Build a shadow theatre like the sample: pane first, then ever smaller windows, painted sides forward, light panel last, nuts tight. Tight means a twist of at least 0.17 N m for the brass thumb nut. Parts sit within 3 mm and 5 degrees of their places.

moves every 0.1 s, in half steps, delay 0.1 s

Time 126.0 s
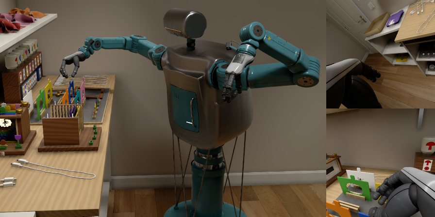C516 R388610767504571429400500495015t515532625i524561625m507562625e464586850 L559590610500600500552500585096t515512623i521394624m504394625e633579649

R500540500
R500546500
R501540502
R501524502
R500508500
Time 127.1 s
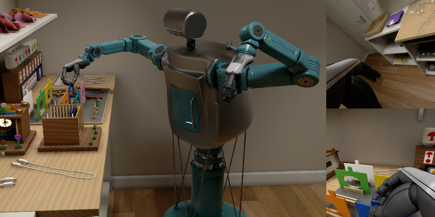C516 R388619767504571429400500495006t516536625i524557625m507557625e465585850 L559590610500600500552500585096t515512623i521394624m504394625e633579649

Rt500505500i500495500m500495500
R500498500t500502499i500499499m500499499
R500484500t500506498i499498499m499499499
R500468500t500510496i499497498m499497498
R500464500t501511496i499495498m499496498
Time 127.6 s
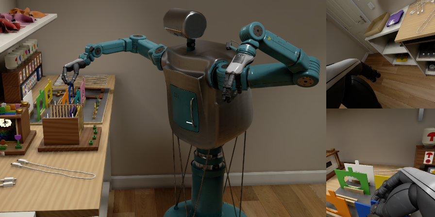C516 R388617767504571429400500495000t515539625i524554625m506555625e465585850 L559590610500600500552500585096t515512623i521394624m504394625e633579649

R500468500
R498480501i499494498m500494497
hold
R500498500
hold
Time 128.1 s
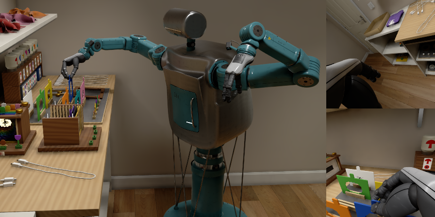C516 R388612767504571429400500495000t515540624i524553625m507554625e465585850 L559590610500600500552500585096t515512623i521394624m504394625e633579649

R503498496
R513488482
R525476460
R530466431
R529460408
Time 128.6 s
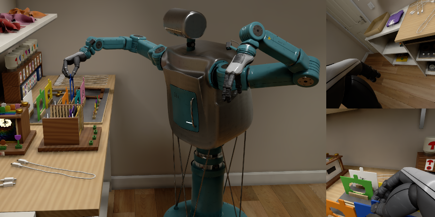C516 R391608761504571430400500495000t515540624i524553625m507554625e461587848 L560590610500600500552500585096t515512623i521394624m504394625e633579649

R524460398
R518462394501500502500
R516464391e412536408
R516468391501502502500e420522397
R519468392e430510390
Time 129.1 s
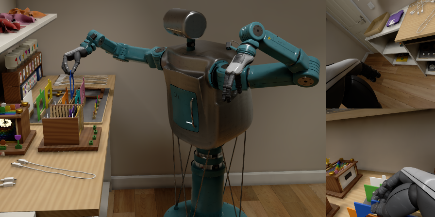C516 R396598733503571430400500495000t515540624i524553625m507554625e439596828 L559590610500600500552500585096t515512623i521394624m504394625e633579649

R519470392e441500384
R519470392502500499500
R519472392503502501500
R519472392
R520472391
